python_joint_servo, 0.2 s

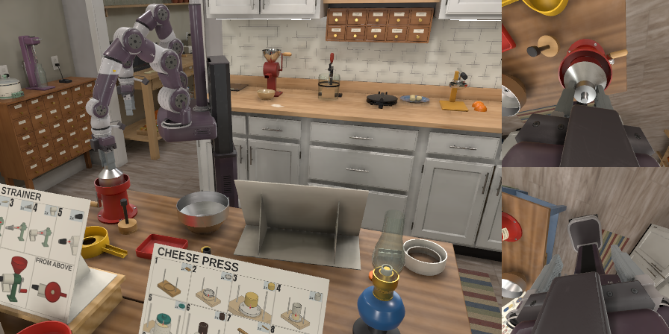R joints -34 0 7 133 0 39 33, 283 -36 1105, 0 0 -100, 0 -100 0, 94. L joints 33 9 35 107 0 29 3, 336 375 1000, -1 -1 -100, 58 -81 0, 39. Torso joints 781. Base. Camera 17 1818 1588, -15 -90 -40, -99 17 -1
right.servo_j([-0.587, 0.008, 0.114, 2.330, 0.006, 0.679, 0.582])
right.gripper.move(0.094)
left.servo_j([0.585, 0.160, 0.615, 1.868, -0.006, 0.504, 0.045])
left.gripper.move(0.039)
torso.move(0.781)
base.move(0.000, 0.000, 0.000)

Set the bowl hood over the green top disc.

left.servo_j([0.585, 0.161, 0.615, 1.867, -0.005, 0.505, 0.043])
left.gripper.move(0.053)
